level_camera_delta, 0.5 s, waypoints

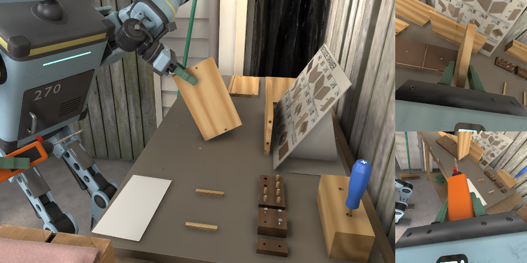R -361 371 566, 71 40 58, 69 -52 -50, 42. L -18 316 946, 79 61 8, 10 0 -100, 32. Base. Camera 551, 0 46 89, 100 0 0

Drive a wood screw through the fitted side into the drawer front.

R501500500500500500491 L504493501497498523500 B500500500
